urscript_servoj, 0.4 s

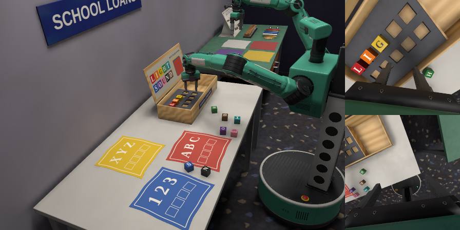R joints 148 4 -128 59 -28 101 -139, 577 -31 432, 0 0 -100, 0 -100 0, 110. L joints -48 140 39 78 125 -78 -22, 667 385 149, 0 0 -100, -67 -74 0, 54. Torso joints 462. Base. Camera -289 1719 961, 55 -65 -52, -79 -61 -7
servoj([2.5793, 0.0663, -2.2299, 1.0292, -0.4841, 1.7643, -2.4289]) # right
rq_move(0) # right
servoj([-0.8370, 2.4452, 0.6828, 1.3667, 2.1821, -1.3695, -0.3767]) # left
rq_move(130) # left
set_torso([0.462])
set_base([0.000, 0.000, 0.0000])

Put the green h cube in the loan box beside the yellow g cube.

servoj([2.5789, 0.0648, -2.2298, 1.0259, -0.4841, 1.7664, -2.4296]) # right
servoj([-0.7865, 2.4187, 0.6635, 1.4650, 2.1714, -1.3557, -0.0482]) # left
